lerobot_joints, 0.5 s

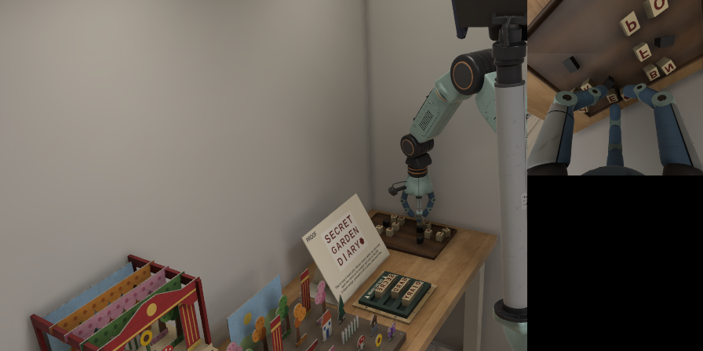R joints -1 38 98 -7 33 41, 521 -11 64, 6 -7 -100, 83 -56 9, 28, tips 0 -22 146, 19 11 146, -19 11 147. Torso joints 287. Base. Camera -822 1017 943, 86 -33 -39, -40 -91 -10
{"j1.pos": -0.6, "j2.pos": 38.0, "j3.pos": 98.4, "j4.pos": -7.2, "j5.pos": 33.3, "j6.pos": 40.6, "grip.pos": 20, "thumb_x.pos": 0.0, "thumb_y.pos": -21.6, "thumb_z.pos": 146.5, "index_x.pos": 19.3, "index_y.pos": 11.4, "index_z.pos": 146.3, "middle_x.pos": -18.7, "middle_y.pos": 10.9, "middle_z.pos": 146.6, "t1.pos": 286.5, "forward.pos": 0.0, "left.pos": 0.0, "turn_left.pos": 0.0}

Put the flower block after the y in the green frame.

{"j1.pos": 1.8, "j2.pos": 40.7, "j3.pos": 92.7, "j4.pos": -6.3, "j5.pos": 35.5, "j6.pos": 35.2, "grip.pos": 19, "thumb_x.pos": 0.0, "thumb_y.pos": -21.6, "thumb_z.pos": 146.4, "index_x.pos": 19.8, "index_y.pos": 11.5, "index_z.pos": 146.6, "middle_x.pos": -18.7, "middle_y.pos": 10.4, "middle_z.pos": 146.8, "t1.pos": 286.5, "forward.pos": 0.0, "left.pos": 0.0, "turn_left.pos": 0.0}
